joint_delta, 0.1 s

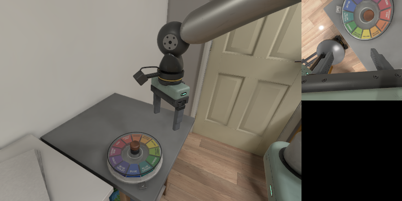R joints -50 20 -36 104 13 61 128, 484 171 1023, 0 0 -100, 88 -47 0, 85. Torso joints 495. Base. Camera 353 525 1302, 40 -76 -51, -88 -48 3

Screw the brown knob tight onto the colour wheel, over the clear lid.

done
